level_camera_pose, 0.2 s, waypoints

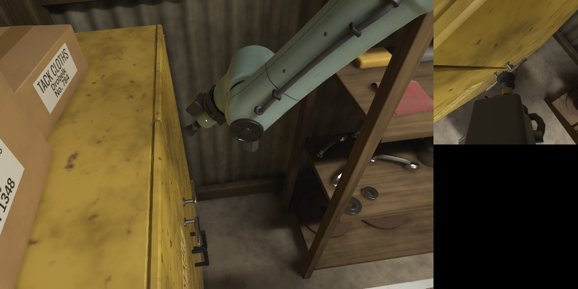R -74 419 442, -61 77 21, 34 1 94, 40. Camera 1467, -3 72 69, 100 4 0
R481605360439577521534501594040

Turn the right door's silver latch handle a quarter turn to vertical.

R486627361429568518526502596040
